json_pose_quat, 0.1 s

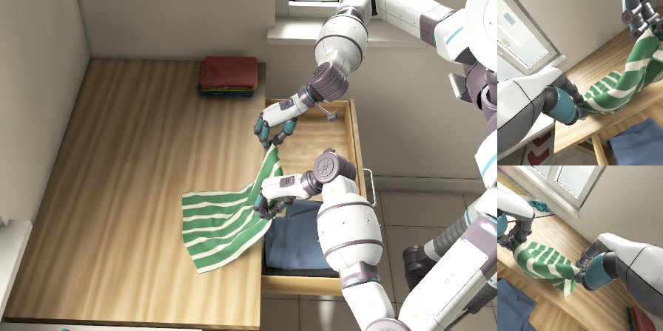R 598 -177 360, 18 0 -98, 97 14 18, 0, tips 22 53 151, 33 68 154, 5 65 152. L 603 24 297, 17 0 -99, -98 6 -17, 0, tips 24 -51 152, 30 -69 155, 6 -63 152. Base. Camera 682 1061 1618, -1 -67 -74, -100 1 1
{"right": {"position": [0.598, -0.177, 0.360], "rotation": [0.067, 0.653, 0.752, 0.061], "gripper": 0.000, "thumb": [0.022, 0.053, 0.151], "index": [0.033, 0.068, 0.154], "middle": [0.005, 0.065, 0.152]}, "left": {"position": [0.603, 0.024, 0.297], "rotation": [0.061, -0.682, 0.726, -0.060], "gripper": 0.000, "thumb": [0.024, -0.051, 0.152], "index": [0.030, -0.069, 0.155], "middle": [0.006, -0.063, 0.152]}, "base": [0.000, 0.000, 0.000]}

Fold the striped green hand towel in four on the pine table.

{"right": {"position": [0.600, -0.176, 0.385], "rotation": [0.067, 0.653, 0.752, 0.060], "thumb": [0.025, 0.078, 0.139], "index": [0.029, 0.049, 0.146], "middle": [0.006, 0.059, 0.149]}, "left": {"position": [0.603, 0.024, 0.320], "rotation": [0.061, -0.682, 0.726, -0.059], "thumb": [0.025, -0.079, 0.139], "index": [0.029, -0.046, 0.145], "middle": [0.007, -0.058, 0.149]}}
